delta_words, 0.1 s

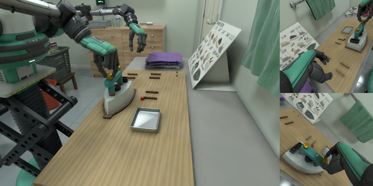R -116 206 526, 3 100 -2, 99 -3 -10, 7, tips 15 31 124, 15 61 125, 7 45 62, -10 42 56, -22 41 51. L -33 208 871, -17 96 -20, -75 0 67, 36, tips 15 -21 125, 24 -73 126, 7 -72 126, -10 -40 66, -21 -39 59. Base. Camera 364, -2 48 88, 100 4 0

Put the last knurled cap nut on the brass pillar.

R right 1 down 2 near 1 cw 22 close 7t502517494i503483494m500500500r500500500l501500501 L right 1 away 1 open 1t500500500i500500500m500500500r500500500l500500500 B500500500
